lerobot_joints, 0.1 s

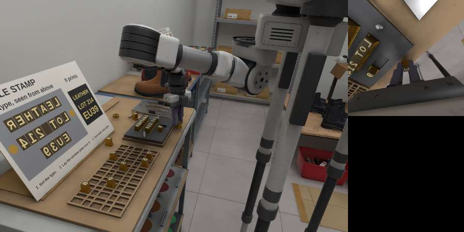R joints -45 106 103 144 85 73 -64, 481 -107 51, -9 6 -99, -54 -84 0, 17. Torso joints 676. Base. Camera 264 805 502, 23 -88 -42, -96 -28 6
{"j1.pos": -44.5, "j2.pos": 105.7, "j3.pos": 102.5, "j4.pos": 144.0, "j5.pos": 84.7, "j6.pos": 72.6, "j7.pos": -63.6, "grip.pos": 16, "t1.pos": 676.4, "forward.pos": 0.0, "left.pos": 0.0, "turn_left.pos": 0.0}

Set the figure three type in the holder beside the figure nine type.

{"j1.pos": -46.7, "j2.pos": 107.6, "j3.pos": 97.1, "j4.pos": 143.6, "j5.pos": 79.4, "j6.pos": 74.8, "j7.pos": -56.2, "grip.pos": 0, "t1.pos": 676.5, "forward.pos": 0.0, "left.pos": 0.0, "turn_left.pos": 0.0}
